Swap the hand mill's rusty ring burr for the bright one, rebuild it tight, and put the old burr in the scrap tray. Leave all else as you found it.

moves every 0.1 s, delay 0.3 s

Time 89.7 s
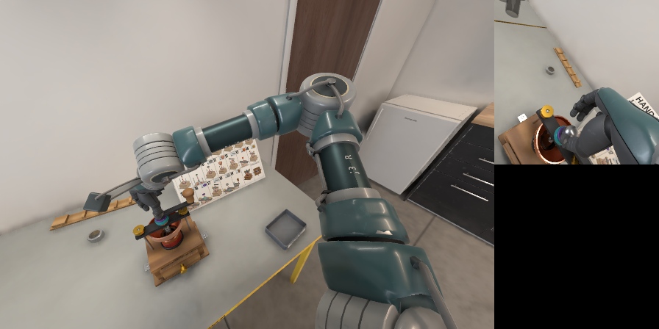C537 R443593317501600500415501553035t521519625i524568625m506569625r490541566l479539560e540528327

hold
hold
Ri500498500
R495500491
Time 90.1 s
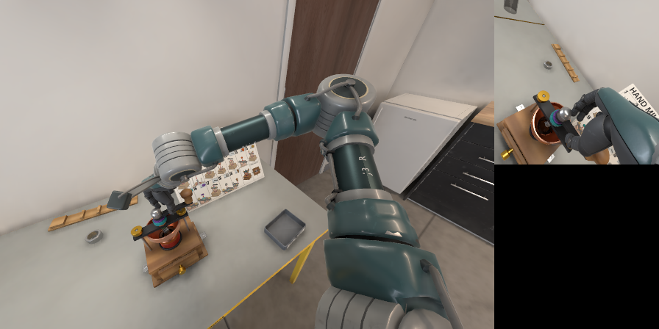C537 R449592316500600500415500553029t515525624i524570625m506569625r490541566l479539560e548529326

R485500474
R475500467i501497500
R470500478i501492499
R479499504i500496499
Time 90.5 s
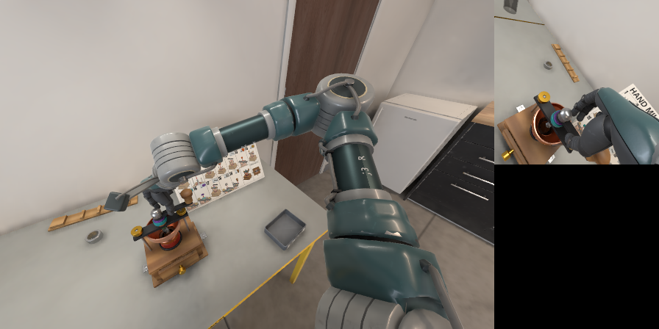C537 R448593315500600500416500553030t515525624i523572626m506569625r490541566l479539560e547528326

R501499531i500500499e514507503
R521500534i500501500e533508502
R530500516e535506500
R521501492t490506499e519503499
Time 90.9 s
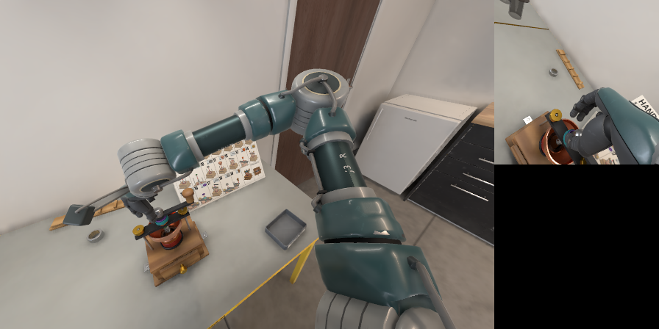C537 R439592311501600500415501553028t515525624i524567625m506569625r490541566l479539560e537527327

R498500467t498502500e489492498
R478499463
R470500477
R479500504
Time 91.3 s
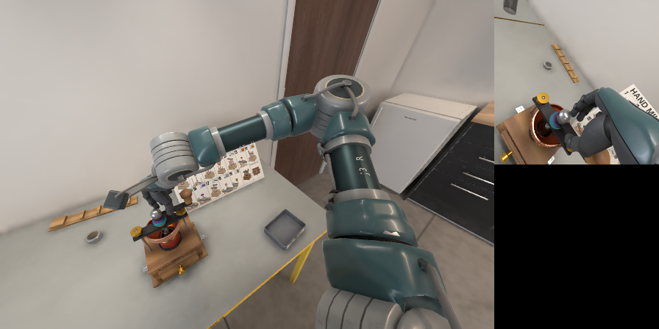C537 R447593315500600500415500553030t514525624i523571626m506569625r490541566l479539560e546529326

R501499531
R521500534
R530499516
R521500492t491507499
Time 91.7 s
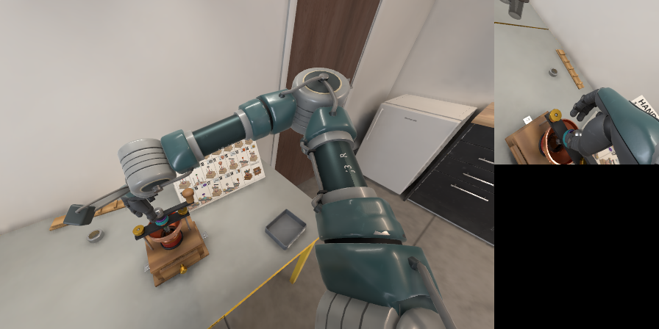C537 R439593312501600500415501553029t515525625i524568625m506569625r490541566l479539560e537526327

R498500467t498502499e489491498
R478500463e467487498
R469501477t501500500
R479501503
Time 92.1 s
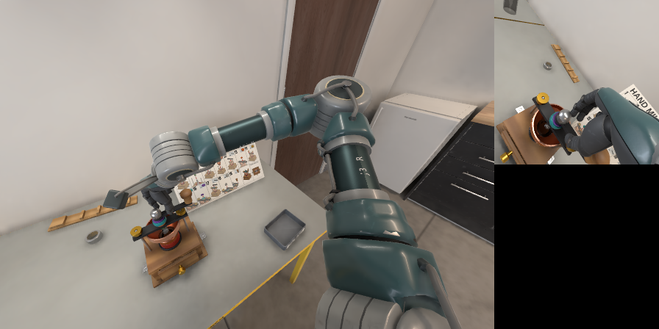C537 R447592315500600500415500553030t514525625i523571626m506569625r490541566l479539560e546529326

R501499531
R521499534
R530500516
R521502493t489506499
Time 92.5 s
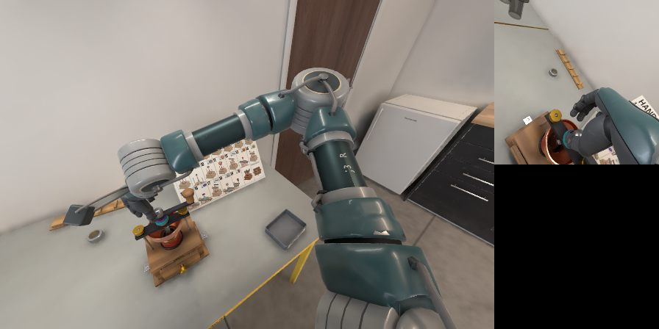C537 R439593311501600500415501553028t515525624i524568625m506569625r490541566l479539560e537526327

R498500467t497502499e489491498
R483499465t500501500e473488498
R485500484t501500500
R496500506
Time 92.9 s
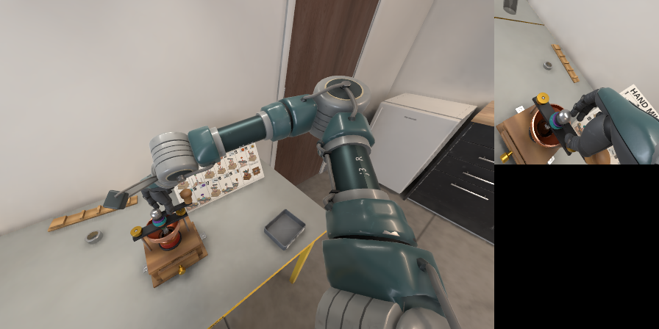C537 R447593316500600500415500553029t515525624i524568625m506569625r490541566l479539560e546529326

R502499513
R501500506
hold
hold
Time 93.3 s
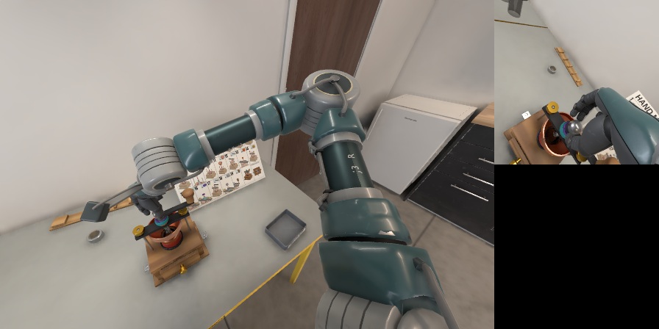C537 R444593311501600500415500553029t515525624i524569625m506569625r490541566l479539560e542527326

hold
hold
R500499499t500496500i500504500m500504500
R500498499
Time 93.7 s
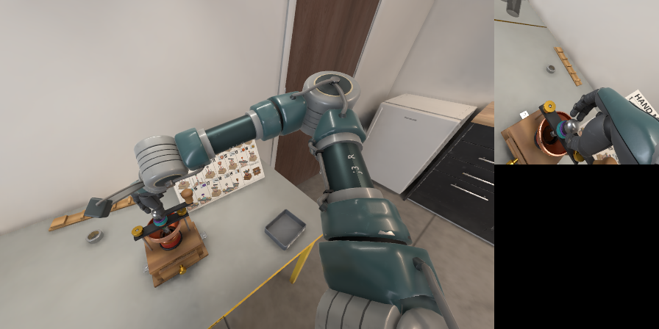C537 R443593313500600500415500553028t515525624i524568625m506569625r490541566l479539560e541528326

hold
R500499498500503500500
R500501498500517500500
R500502498500532501500
R499502498500541501500e464484492
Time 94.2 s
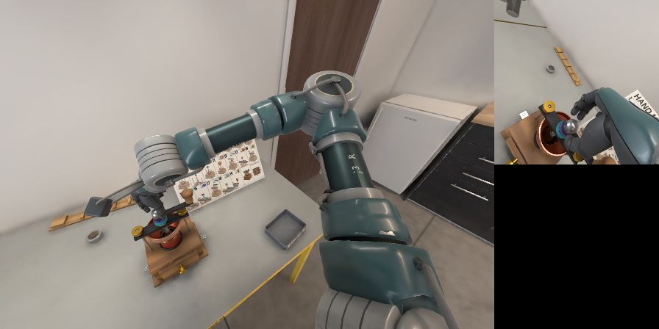C537 R443592313500600500415500553035t514522624i524572625m506572625r490541566l479539560e542527326

R500501498500544500500
R500501498500544500500
R501501498500544500500
R501502499500544500500
